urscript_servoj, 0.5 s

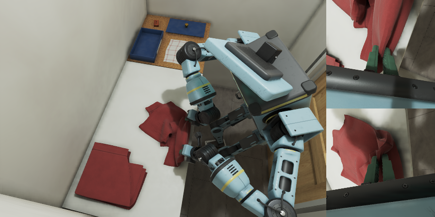R joints 137 -6 -112 105 -89 93 44, 404 0 63, 30 -42 -86, -82 34 -46, 9. L joints 120 61 -99 126 76 -53 -48, 481 183 67, 32 -40 -86, -82 34 -46, 12. Torso joints 359. Base. Camera 652 503 1059, -10 -51 -85, -98 19 0
servoj([2.3952, -0.1124, -1.9517, 1.8386, -1.5484, 1.6247, 0.7762]) # right
rq_move(233) # right
servoj([2.1018, 1.0696, -1.7196, 2.1999, 1.3273, -0.9307, -0.8300]) # left
rq_move(228) # left
set_torso([0.359])
set_base([0.000, 0.000, 0.0000])

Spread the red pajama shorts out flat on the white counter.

servoj([2.3620, -0.1642, -1.9859, 1.8404, -1.5732, 1.6241, 0.8622]) # right
rq_move(243) # right
servoj([2.0452, 1.1044, -1.7401, 2.2327, 1.2322, -0.8694, -0.8325]) # left
rq_move(240) # left
set_base([0.000, 0.000, 0.0001])
